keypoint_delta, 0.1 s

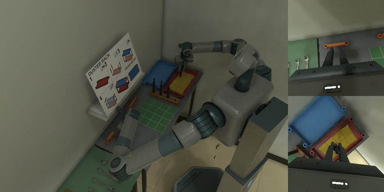R 272 1338 1568, -5 97 25, 98 0 20, 19. L -192 1380 1031, -46 85 24, 47 0 88, 20. Base. Camera 1474, -1 72 69, 100 1 0

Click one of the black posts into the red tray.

R515501570526500509490500497 L500500500 B500500500
